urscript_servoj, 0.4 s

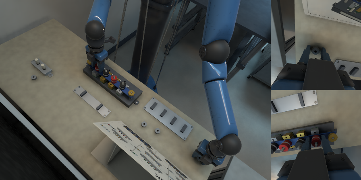R joints -22 -18 111 0 -93 37, 307 -122 885, 0 0 -100, -25 -97 0, 39. L joints 34 26 46 0 -72 -48, 481 487 815, 1 0 -100, -25 -97 0, 39. Torso joints 817. Base. Camera 787 203 1588, -53 -12 -84, -41 90 13
servoj([-0.3889, -0.3106, 1.9455, 0.0024, -1.6303, 0.6408]) # right
rq_move(150) # right
servoj([0.5963, 0.4545, 0.8016, 0.0016, -1.2496, -0.8456]) # left
rq_move(150) # left
set_torso([0.817])
set_base([0.000, 0.000, 0.0000])

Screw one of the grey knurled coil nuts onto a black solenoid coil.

servoj([0.5961, 0.4610, 0.7868, 0.0013, -1.2433, -0.8452]) # left
rq_move(211) # left
set_base([0.000, 0.000, -0.0001])
